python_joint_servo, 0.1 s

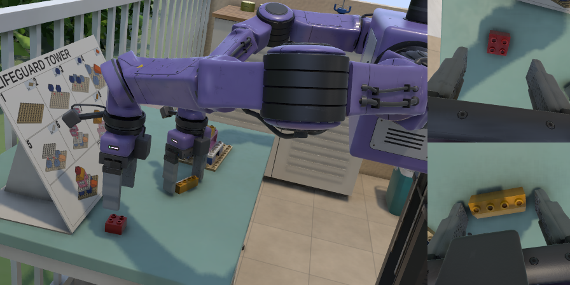R joints 91 -7 68 72 -58 -82 -56, 451 116 20, 0 0 -100, 39 92 0, 86. L joints 106 61 60 99 -59 -88 -112, 512 326 82, 0 0 -100, 13 -99 0, 74. Torso joints 693. Base. Camera 221 988 515, 18 -90 -40, -96 -26 14
right.servo_j([1.586, -0.119, 1.185, 1.260, -1.018, -1.429, -0.983])
right.gripper.move(0.086)
left.servo_j([1.856, 1.062, 1.051, 1.724, -1.023, -1.528, -1.956])
left.gripper.move(0.074)
torso.move(0.693)
base.move(0.000, 0.000, 0.000)

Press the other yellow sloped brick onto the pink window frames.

right.servo_j([1.579, -0.122, 1.179, 1.255, -1.026, -1.419, -0.986])
